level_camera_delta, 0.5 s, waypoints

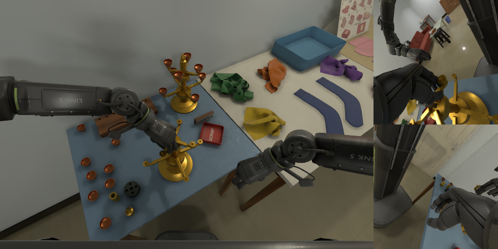R 181 548 167, 0 100 0, -97 0 -26, 20, tips 13 23 105, 20 56 105, 5 56 106, -8 34 55, -18 33 50. L -63 493 260, 9 99 7, -89 5 45, 7, tips 13 -28 104, 20 -48 106, 6 -47 105, -8 -36 47, -18 -35 43. Base. Head 0 54. Camera 730, 0 81 58, 100 0 0

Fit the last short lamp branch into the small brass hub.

R500500500500500500501t500500500i500500500m500500500r500500500l500500500 L500503500500500500493t502487496i499507498m499506497r500501500l500500500 B500500500 E501500
